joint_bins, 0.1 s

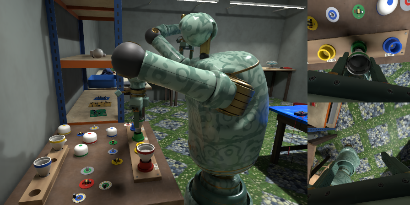R joints 144 19 45 112 1 124 31, 91 -520 337, 0 1 -100, -68 -73 -1, 110. L joints 125 10 -104 113 130 -87 113, 395 -12 97, 0 0 -100, -18 -98 0, 50. Torso joints 204. Base. Camera 365 783 411, -4 -96 -27, -100 4 2

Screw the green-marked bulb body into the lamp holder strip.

128 128 128 128 128 128 128 255 126 127 127 128 125 129 128 102 128 128 128 128
